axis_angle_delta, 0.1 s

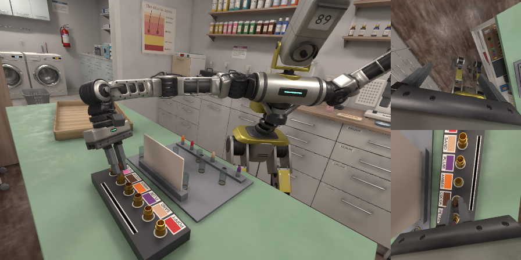R 404 -609 80, 19 28 -94, 83 -56 0, 13. L 337 222 305, 0 0 -100, 0 -100 0, 110. Base. Camera 884 -457 398, -92 9 -37, 6 99 9

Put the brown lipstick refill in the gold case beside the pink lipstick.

right position: 0.0 0.0 -0.5; gripper: 0.0
base: 0.0 0.0 0.0
